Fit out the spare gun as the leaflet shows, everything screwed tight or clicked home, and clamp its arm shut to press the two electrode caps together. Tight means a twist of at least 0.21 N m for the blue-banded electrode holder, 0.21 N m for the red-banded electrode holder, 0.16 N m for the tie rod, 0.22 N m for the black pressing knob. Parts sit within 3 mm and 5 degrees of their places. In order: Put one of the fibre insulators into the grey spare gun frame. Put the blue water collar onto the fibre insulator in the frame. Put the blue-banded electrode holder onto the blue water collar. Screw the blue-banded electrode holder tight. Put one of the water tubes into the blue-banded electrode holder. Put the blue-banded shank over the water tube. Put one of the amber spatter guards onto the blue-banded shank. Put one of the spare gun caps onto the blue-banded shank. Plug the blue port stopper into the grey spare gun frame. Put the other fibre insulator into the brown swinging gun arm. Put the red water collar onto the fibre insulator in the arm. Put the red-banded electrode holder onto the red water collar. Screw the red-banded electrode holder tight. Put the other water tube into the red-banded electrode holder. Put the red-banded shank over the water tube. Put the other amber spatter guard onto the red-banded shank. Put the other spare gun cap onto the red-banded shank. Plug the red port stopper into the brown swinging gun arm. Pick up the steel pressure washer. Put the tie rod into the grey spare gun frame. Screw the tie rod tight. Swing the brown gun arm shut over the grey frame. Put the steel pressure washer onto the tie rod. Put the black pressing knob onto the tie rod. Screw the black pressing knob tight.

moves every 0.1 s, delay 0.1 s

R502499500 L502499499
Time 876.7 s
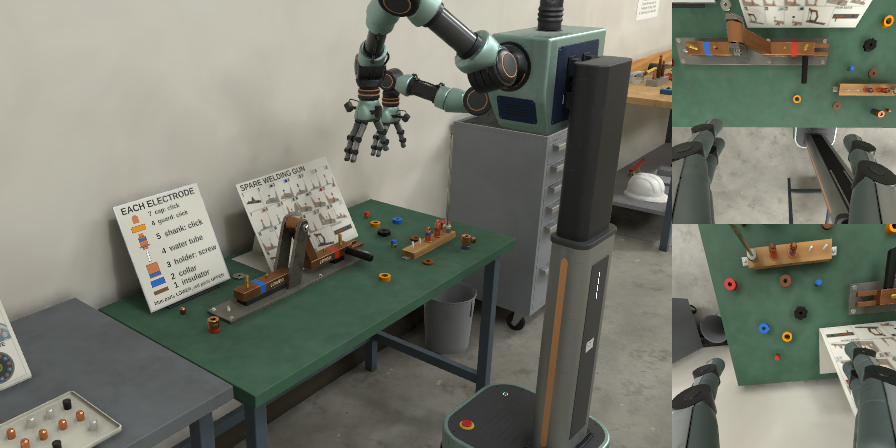C521 R548656848500600500430500428126t500425646i512574647m488574647e617608809 L524628736500600500570500572126t500575645i512426647m488426647e540517678

L502499500
L504500502502499499500
L508501507505497497500
L512502511508495494500
L515503515511492492500
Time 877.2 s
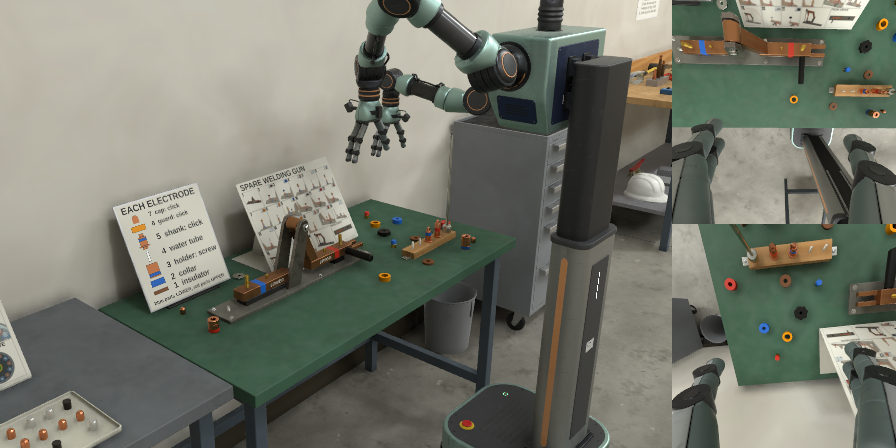C521 R548656848500600500430500428126t500425646i512574647m488574647e617608809 L525629738504600505568494574126t500575645i512426647m488426647e539519676

L517502521514490490500
L519500526517488488500
L519497530519486486500
L517493533521483484500
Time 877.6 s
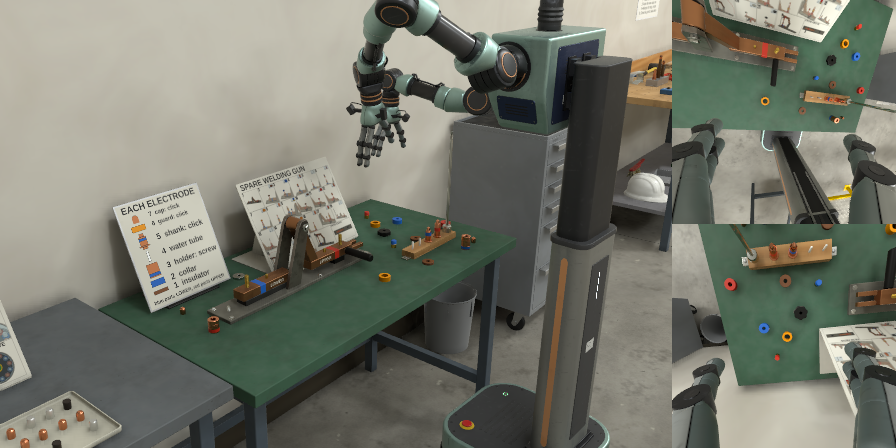C521 R548656848500600500430500428126t500425646i512574647m488574647e617608809 L532630748517595527553468579126t500575645i512426647m488426647e536526670

L514489535523480483500
L509485535524477482500
L503481534524474481500
L495478531524472480500
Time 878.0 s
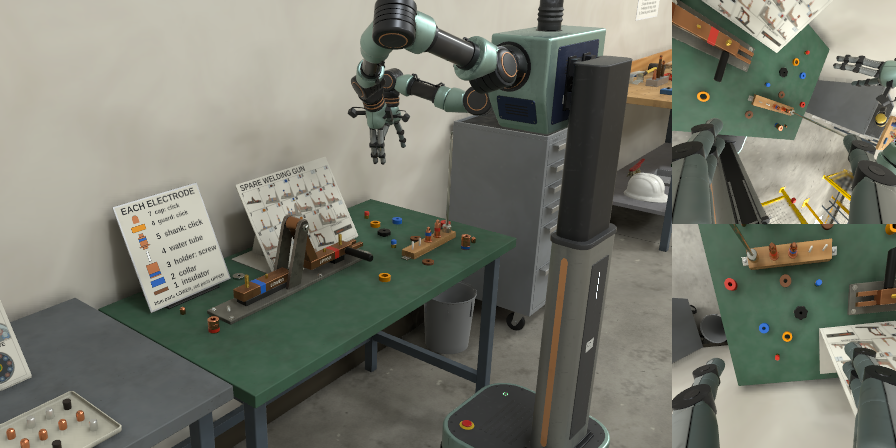C521 R548656848500600500430500428126t500425646i512574647m488574647e617608809 L537625764525574562515434573126t500575645i512426647m488426647e534541660

L488478526523471479500e501544477
L482480521521470477500e503543479
L477484514518469477500e506544481
L473489507517469476500
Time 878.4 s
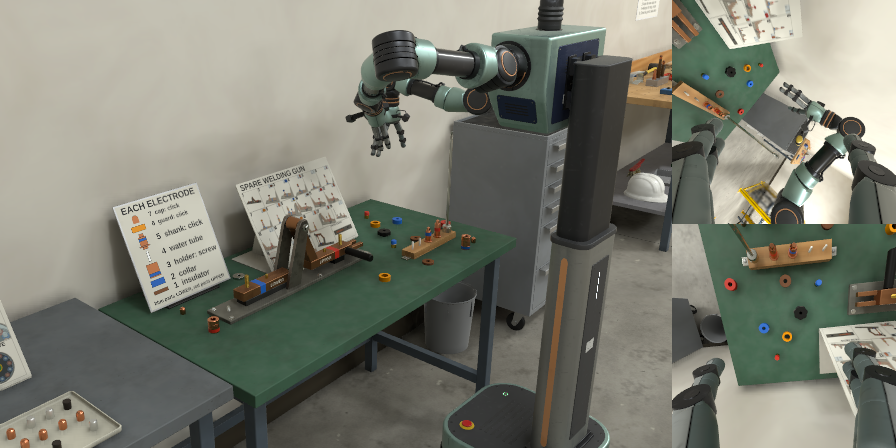C521 R548656848500600500430500428126t500425646i512574647m488574647e617608809 L530616775511545589465418545126t500575645i512426647m488426647e535559651

L471494500515469476500
L472502494512470476500e514545486
L475509490510472475500e516545488
L478515487507474475500e517543491
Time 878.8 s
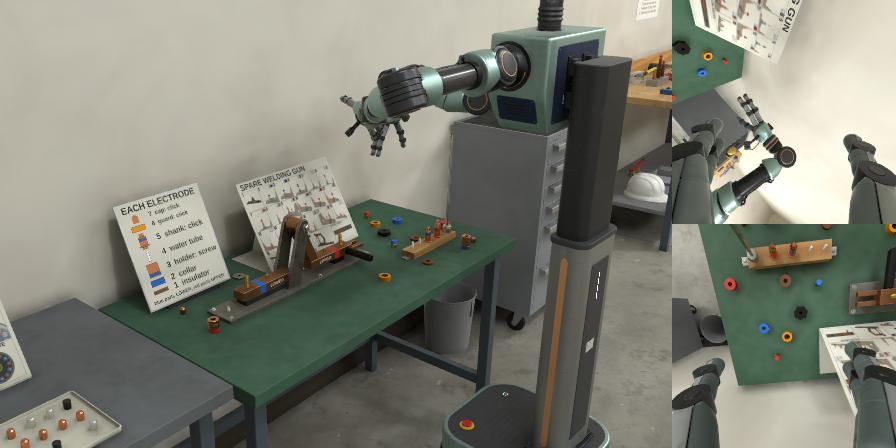C521 R548656848500600500430500428126t500425646i512574647m488574647e617608809 L516615776481527594425434504126t500575645i512426647m488426647e541578645

L483519486505476475500e517538494
L489522486504479476500e517535496
L494524486503481478500
L498523487501484480500
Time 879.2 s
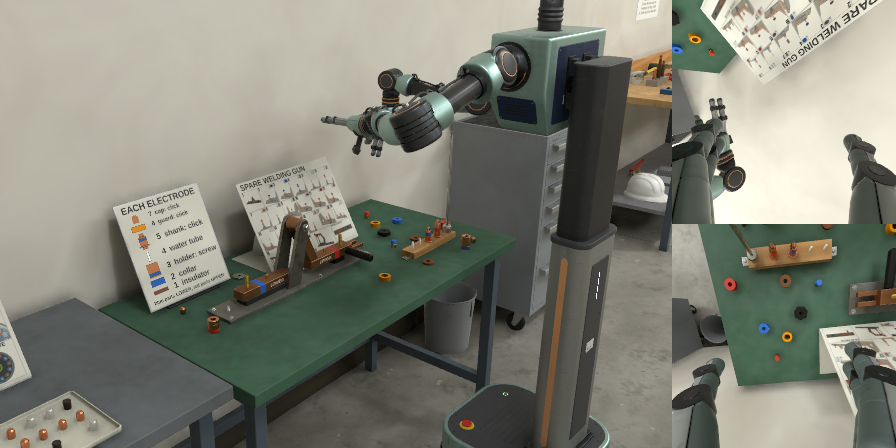C521 R548656848500600500430500428126t500425646i512574647m488574647e617608809 L509624770461531587410465472126t500575645i512426647m488426647e548594642

L501521489501488483500
L503518491500490485500
L505515493500492488500
L505510495500495491500
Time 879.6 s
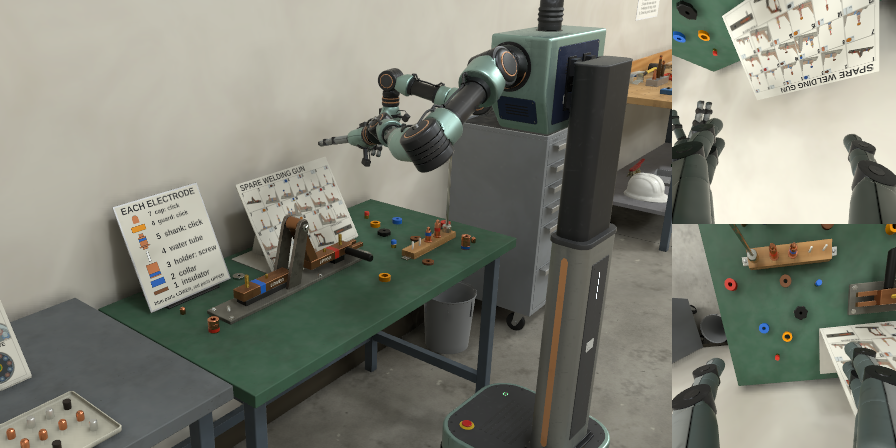C521 R548656848500600500430500428126t500425646i512574647m488574647e617608809 L508633766455541579411487456126t500575645i512426647m488426647e554602642

L504506496500497494500
L503502498
hold
hold
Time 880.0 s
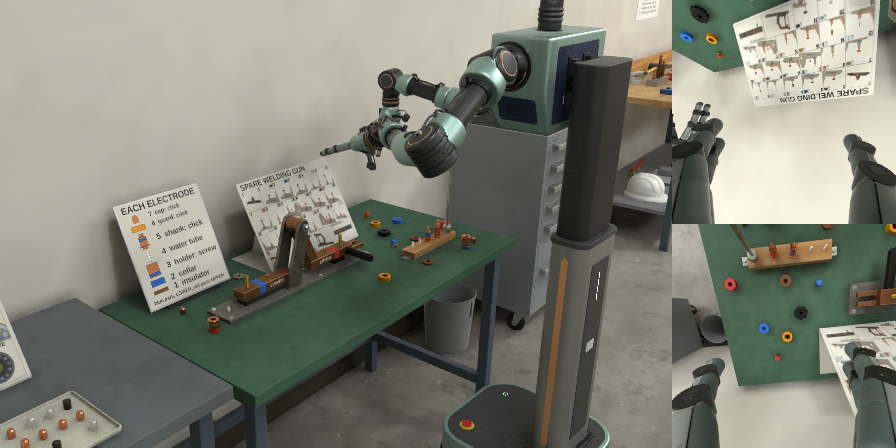C521 R548656848500600500430500428126t500425646i512574647m488574647e617608809 L509636765455544578412494453126t500575645i512426647m488426647e555604642

hold
hold
L502498499
L503497499
L503497499
